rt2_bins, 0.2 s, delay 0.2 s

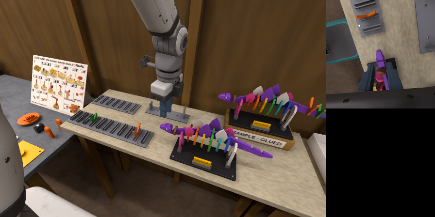R 484 -40 154, 0 4 -100, 99 -15 0, 22. Base. Camera 109 -178 471, 74 29 -61, 37 -93 1

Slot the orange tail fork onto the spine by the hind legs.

0 129 137 123 128 129 100 203 128 128 128
